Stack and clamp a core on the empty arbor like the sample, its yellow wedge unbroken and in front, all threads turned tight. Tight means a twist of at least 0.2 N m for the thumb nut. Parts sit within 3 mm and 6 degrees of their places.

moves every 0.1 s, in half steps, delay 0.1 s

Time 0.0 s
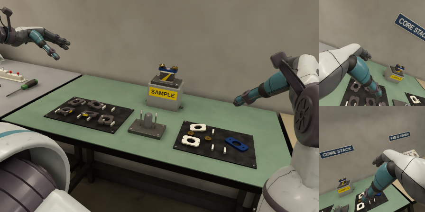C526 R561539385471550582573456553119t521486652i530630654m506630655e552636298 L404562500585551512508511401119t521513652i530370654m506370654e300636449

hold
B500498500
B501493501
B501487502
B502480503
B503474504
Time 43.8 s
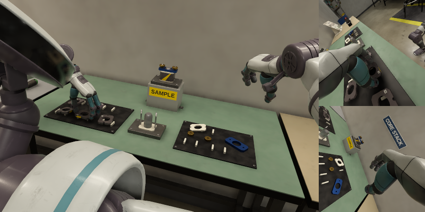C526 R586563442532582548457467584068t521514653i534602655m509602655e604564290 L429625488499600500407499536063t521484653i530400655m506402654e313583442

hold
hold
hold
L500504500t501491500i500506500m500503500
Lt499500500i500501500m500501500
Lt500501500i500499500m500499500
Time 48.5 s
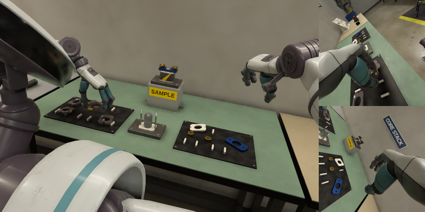C526 R586563442532582548458467584068t521514653i534602655m509602655e604564290 L444613484500600499403501524064t521485653i530401654m506400654e320578448

L596454483500500500500e579478542
L596460483e578476538
L598466481500500500500e581476535
L600476482e584480533
L600482482500500500500e590484530
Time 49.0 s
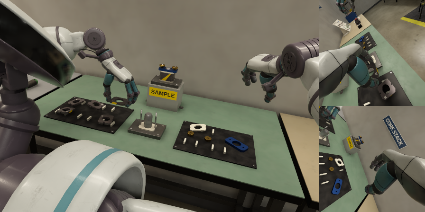C526 R586563442532582548458467584068t521514653i534602655m509602655e604564290 L470602479499600499403499524064t521485653i530401654m506400654e341572459

L599490483e590486526
L595500481500500500500e586490521
L577508485e568496515
L558512490e551502510
L533514494e527504505
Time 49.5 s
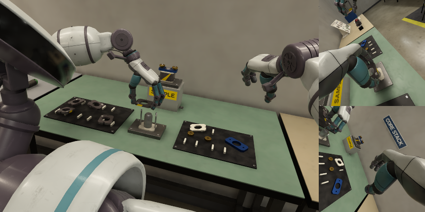C526 R587563442532582548458467584068t521514653i534602655m509602655e604564290 L495601475498600498403498524064t521485653i530401654m506400654e364569465

L516512498
L504506499
hold
hold
hold
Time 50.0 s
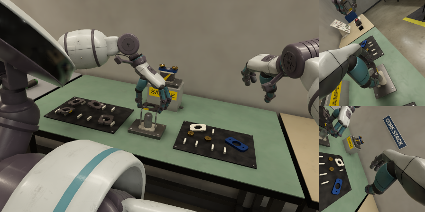C526 R586563442532582548458467584068t521514653i534602655m509602655e604564290 L500603474498600498403499524064t521485653i530401654m506400654e368570466

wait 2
L498504501503498500500
L497510502504498499500
L494514502506498498500
L494518502506500498500
L496516501504500499500
